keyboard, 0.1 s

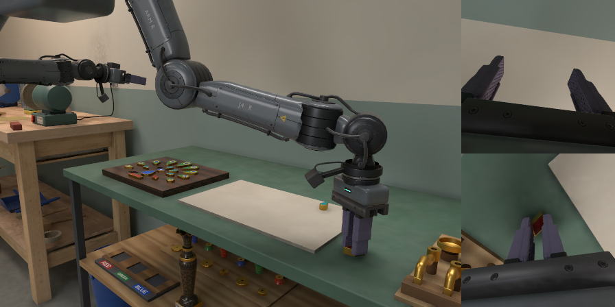R 232 303 602, 0 100 0, -32 0 95, 17. L -371 18 1391, 63 17 76, -77 -4 64, 94. Base. Camera 323, 0 21 98, 100 -1 0

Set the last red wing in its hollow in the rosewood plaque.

R> r2 x17
